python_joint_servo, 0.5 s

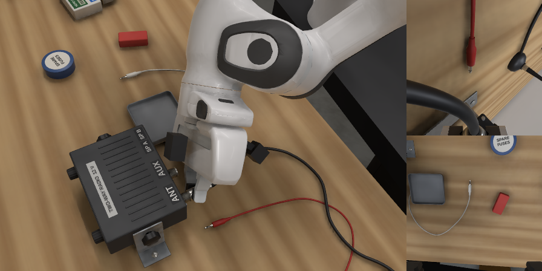R joints 4 -4 -2 120 6 59 -185, 608 -322 287, 9 9 -99, 9 -99 -9, 80. L joints 83 48 -47 102 -18 53 51, 599 23 57, 40 63 -66, -6 74 67, 17. Camera 715 293 619, -24 -52 -82, -92 38 3
right.servo_j([0.076, -0.075, -0.031, 2.088, 0.102, 1.031, -3.232])
right.gripper.move(0.080)
left.servo_j([1.442, 0.836, -0.813, 1.788, -0.321, 0.925, 0.892])
left.gripper.move(0.017)

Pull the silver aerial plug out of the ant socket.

right.servo_j([0.076, -0.073, -0.032, 2.087, 0.103, 1.031, -3.233])
left.servo_j([1.272, 0.570, -0.691, 2.115, -0.152, 0.292, 0.911])
left.gripper.move(0.000)
